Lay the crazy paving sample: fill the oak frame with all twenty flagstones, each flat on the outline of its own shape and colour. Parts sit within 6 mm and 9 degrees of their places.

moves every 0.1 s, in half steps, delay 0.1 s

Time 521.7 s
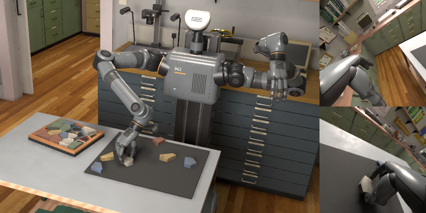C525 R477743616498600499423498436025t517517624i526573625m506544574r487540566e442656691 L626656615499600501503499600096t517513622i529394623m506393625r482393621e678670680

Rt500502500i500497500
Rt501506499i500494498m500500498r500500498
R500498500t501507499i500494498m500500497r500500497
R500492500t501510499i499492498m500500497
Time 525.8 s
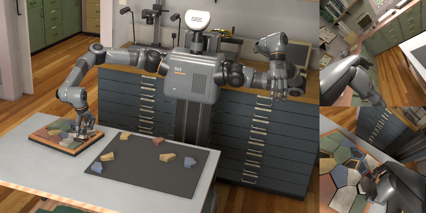C525 R422734651485595473549531582023t517518624i526570625m506545564r486543556e430658723 L626656615499600501503499600096t517513622i529394623m506393625r482393621e678670680

R502508500500502502500
R500508500
R500508502
R500508502t500509498i499491498
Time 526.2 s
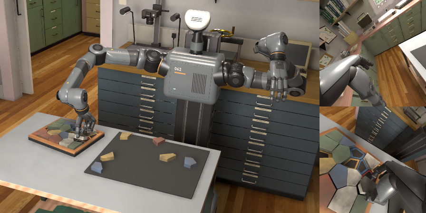C525 R422736651484595473550531581023t517518624i526570625m506545564r486543556e430658723 L626656615499600501503499600096t517513622i529394623m506393625r482393621e678670680

R500508502
R497508504
R497510504
R500508502e501496496
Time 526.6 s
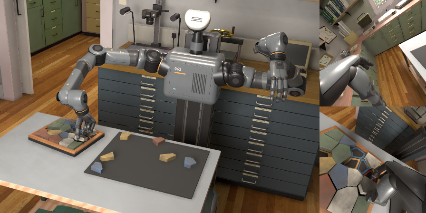C525 R422738651484595473550531581022t516519623i526570625m506545564r486543556e430659723 L626656615499600501503499600096t517513622i529394623m506393625r482393621e678670680

R500508500
R498508498
R498506498
R500504498
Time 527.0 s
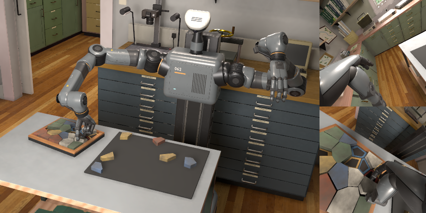C525 R421740651484595473550531581022t516519623i526570625m506545564r486543556e430659722 L626656615499600501503499600096t517513622i529394623m506393625r482393621e678670680

hold
Rt503509499
hold
hold
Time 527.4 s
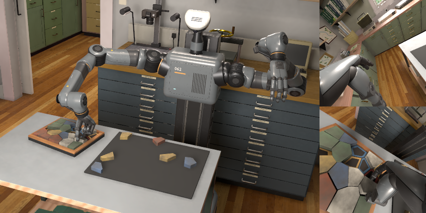C525 R421740651484595473550531581023t516518623i526570625m506545564r486543556e430659722 L626656615499600501503499600096t517513622i529394623m506393625r482393621e678670680

R500500500t501505499i500496499
R500498500t499500500i500500501
Rt499499500i500501500
Rt500498500i500501500
R500494500t500498500i500502499
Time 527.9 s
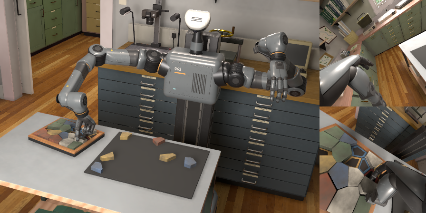C525 R421740651484595473550531581025t516517623i526571626m506545564r486543556e430659722 L626656615499600501503499600096t517513622i529394623m506393625r482393621e678670680

R500488500t500497500i500503500
R500480500t500493500i501510500m500499504r500498504
R500474500t501488500i502514500m500500506r500497506
R504472499500498498500t501489500i502514500m500500506r500498507
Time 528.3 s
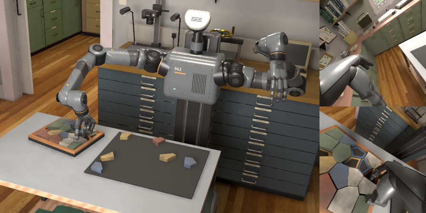C525 R421738651484595473550531581030t516513623i526575625m506545564r486542557e430658722 L626656615499600501503499600096t517513622i529394623m506393625r482393621e678670680

R513476496502492498500t501494500m500500506r500499506
R534484492502484498500t500498500m500499505r500500504
R556492486504474499500m500499504r500500503
R579498480506464499500
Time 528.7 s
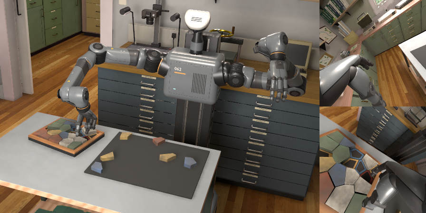C525 R424733650486595473547530583047t517503624i527589625m506544572r487540565e430657722 L626656615499600501503499600096t517513622i529394623m506393625r482393621e678670680

R596500475507456497500
R605500471509450498500
R609500472508448500500
R611500470508448500500e523506429
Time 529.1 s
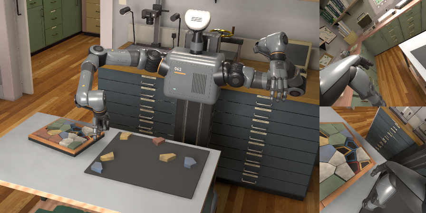C525 R445732645497597475516525595047t517503624i527589625m506543574r487540567e431658713 L626656615499600501503499600096t517513622i529394623m506393625r482393621e678670680

R611500472510448500500e530502424
R611500472508448501500
R609500472508448501500
R613498472508448501500
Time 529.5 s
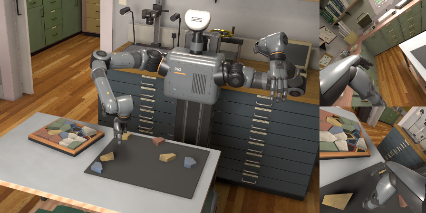C525 R466732639504598481482519596047t517503624i527589625m506543574r487540567e438659697 L626656615499600501503499600096t517513622i529394623m506393625r482393621e678670680

R613498470507448503500
R613500470507448505500e579480417
R613500472505448505500e592458422
R613498472505448505500e596470431
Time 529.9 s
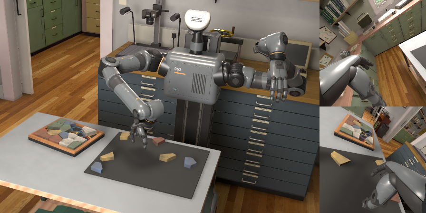C525 R491732633507599490445513583047t517503624i527589625m506543574r487540567e452659679 L626656615499600501503499600096t517513622i529394623m506393625r482393621e678670680

R613498474505448505500e603476440
R611500474503448505500e609476449
R611500472503450507500e609492459
R611498474503450507500e612498468
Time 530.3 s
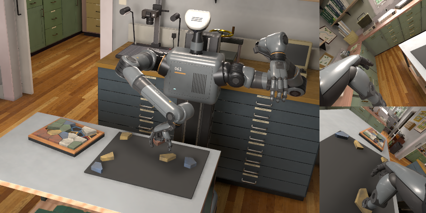C525 R518732626505600497414505551047t517503624i527589625m506543574r487540567e475653664 L626656615499600501503499600096t517513622i529394623m506393625r482393621e678670680

R608498475501450506500e614484481
R592502478499458506500e600488490
R574506483499466504500
R553512488500474502500
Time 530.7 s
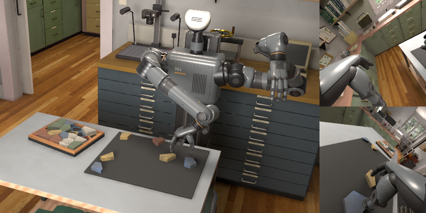C525 R541733621499600500402499518047t517503624i527589625m506543574r487540567e498651659 L626656615499600501503499600096t517513622i529394623m506393625r482393621e678670680

R530516491498484502500
R513518496498492500500
R504516499
R500510500
